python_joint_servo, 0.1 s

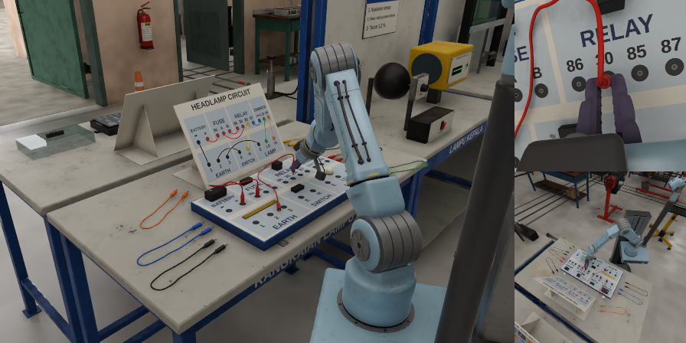R joints 54 38 -19 109 77 39 -124, 346 -507 48, 53 -28 -80, -48 -88 -1, 10. Torso joints 515. Base. Camera 112 801 666, 24 -87 -43, -96 -27 0
arm.servo_j([0.941, 0.671, -0.337, 1.897, 1.347, 0.680, -2.161])
arm.gripper.move(0.010)
torso.move(0.515)
base.move(0.000, 0.000, 0.000)

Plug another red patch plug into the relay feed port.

arm.servo_j([0.956, 0.689, -0.320, 1.906, 1.410, 0.679, -2.231])
arm.gripper.move(0.000)
